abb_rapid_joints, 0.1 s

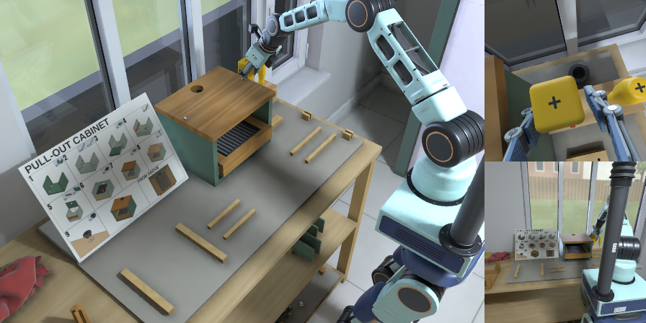R joints 17 54 5 70 7 27 -20, 772 -154 169, 49 -1 -87, 0 -100 1, 60. Torso joints 423. Base. Camera -153 956 1119, 47 -56 -68, -76 -64 0
MoveAbsJ [16.8,54.4,4.7,69.6,6.8,27.3,-20.5], vmax, fine, tool0;
g_MoveTo 60.3;
Set_torso [422.5];
Set_base [0.0,0.0,0.0];

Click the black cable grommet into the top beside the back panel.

MoveAbsJ [16.9,53.9,4.7,70.2,6.8,27.3,-20.5], vmax, fine, tool0;
